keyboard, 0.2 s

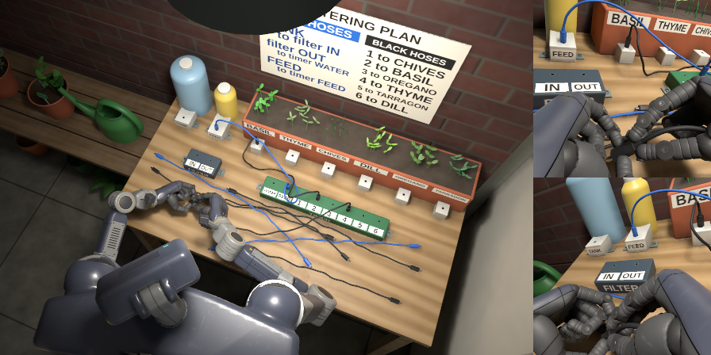R -246 1445 586, -76 57 32, 38 -2 93, 0, tips 15 39 125, 24 54 126, 6 52 125, -10 41 60, -21 40 54. L -259 1471 595, 70 65 -28, -37 1 -93, 1, tips 17 -34 106, 19 -57 108, 7 -45 63, -10 -43 56, -22 -42 51. Base. Camera 2372, -1 91 42, 100 2 0

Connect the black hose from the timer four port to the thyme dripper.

L> z3 thumb 0 4 1 index 0 -4 1 ring 0 1 0
